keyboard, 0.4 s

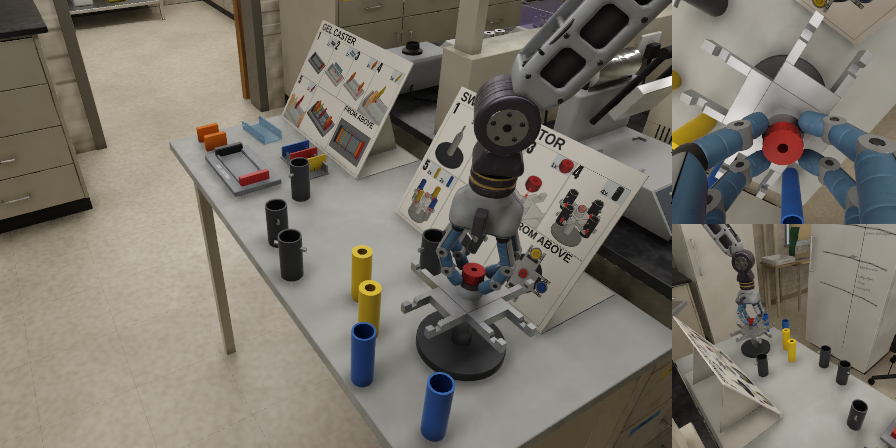R 201 520 602, 0 100 1, 90 1 -44, 24, tips 19 -20 146, 18 20 146, -18 20 147, -18 -19 147. Base. Camera 680, 0 58 81, 100 0 0

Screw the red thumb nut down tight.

> x6 thumb 0 4 1 index 0 -5 1 middle 0 -6 0 ring 0 6 0
